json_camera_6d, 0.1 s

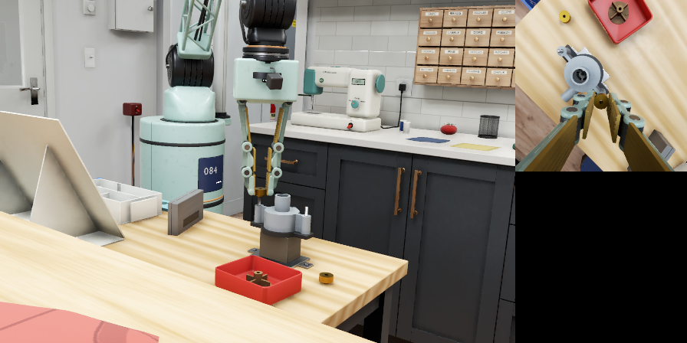R 6 21 1085, -4 98 18, -100 -2 -9, 23. Camera 1196, 4 -98 -19
{"arm": {"position": [0.006, 0.021, 1.085], "rotation": [0.088, 0.187, -0.978, -0.995, -0.022, -0.093], "gripper": 0.023}}

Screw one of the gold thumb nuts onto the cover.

{"arm": {"position": [0.006, 0.024, 1.085], "rotation": [0.087, 0.186, -0.979, -0.995, -0.022, -0.093], "gripper": 0.000}}
